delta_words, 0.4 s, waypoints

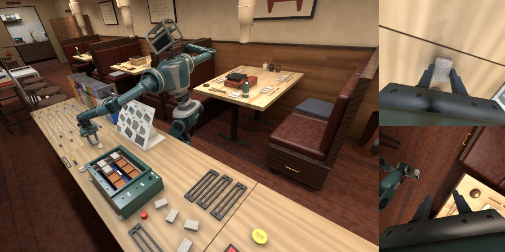R -74 535 2018, -1 100 0, 4 0 100, 52. L -798 788 1129, 0 100 1, 64 -1 77, 39. Base. Camera 814, -5 54 84, 100 9 0

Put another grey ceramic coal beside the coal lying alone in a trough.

R right 0 L right 1 up 20 near 2 close 8 B500500500
